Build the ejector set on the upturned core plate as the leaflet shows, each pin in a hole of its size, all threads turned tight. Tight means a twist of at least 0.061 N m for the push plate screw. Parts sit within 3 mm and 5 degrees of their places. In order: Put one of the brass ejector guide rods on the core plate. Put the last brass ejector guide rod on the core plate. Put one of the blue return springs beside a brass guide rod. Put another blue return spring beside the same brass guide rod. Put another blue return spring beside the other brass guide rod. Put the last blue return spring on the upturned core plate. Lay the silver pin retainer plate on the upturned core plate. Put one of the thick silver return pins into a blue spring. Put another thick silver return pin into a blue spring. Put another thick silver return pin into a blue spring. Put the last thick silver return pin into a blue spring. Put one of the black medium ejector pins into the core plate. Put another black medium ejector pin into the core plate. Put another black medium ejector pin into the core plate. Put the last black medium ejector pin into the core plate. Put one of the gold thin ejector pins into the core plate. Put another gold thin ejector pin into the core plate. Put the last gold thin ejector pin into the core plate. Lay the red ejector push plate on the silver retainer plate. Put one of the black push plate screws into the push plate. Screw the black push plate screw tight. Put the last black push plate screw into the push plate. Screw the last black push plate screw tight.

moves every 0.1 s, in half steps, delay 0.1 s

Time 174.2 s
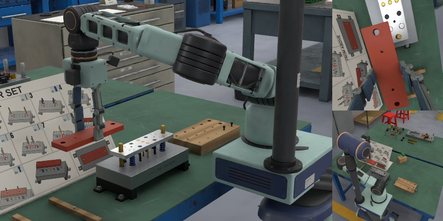C518 R454622578499600499577500436055e517565519

R566456578
R566458578e497466522
R562468573
R555482567
R540506548
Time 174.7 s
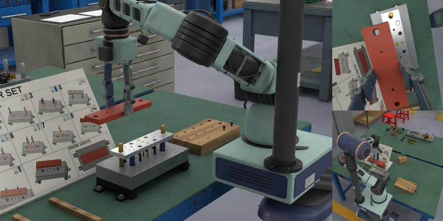C518 R471615598500600499577500436055e517556524

R524524531
R513538515
R506540506e488522495
R502534502
R500524502
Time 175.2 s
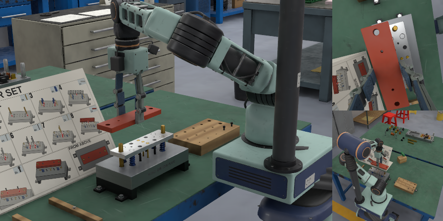C518 R475625602500600500577500436055e514560524

R502508500
hold
R500492500
hold
R502492498
R508492492
